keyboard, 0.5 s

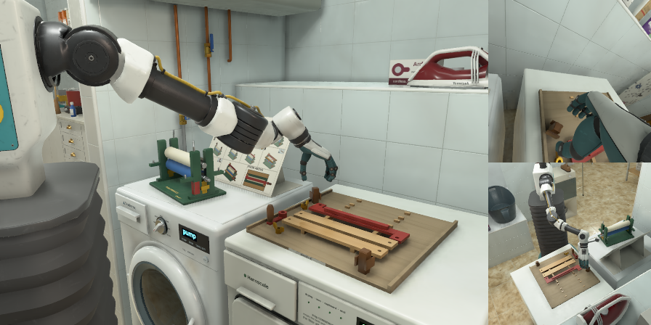R 229 351 1124, -1 100 9, 99 0 12, 61, tips 15 9 124, 21 84 126, 4 85 125, -13 85 122, -28 87 110. Base. Camera 1306, -1 26 97, 100 2 0

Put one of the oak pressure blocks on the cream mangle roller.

> x20 thumb 0 14 -1 index 0 -9 -1 middle 0 -7 0 ring 0 -8 0 little 0 -8 0
